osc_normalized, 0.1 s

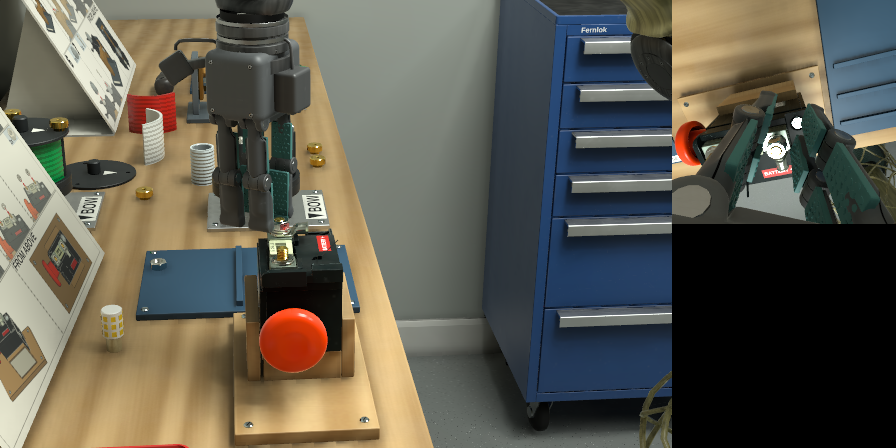R 781 -64 153, 0 0 -100, -81 -58 0, 25. Camera 1191 810 525, -46 -81 -38, -87 49 0

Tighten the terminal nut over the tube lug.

[0.004, 0.008, 0.002, 0.000, 0.000, 0.089, 0.45]
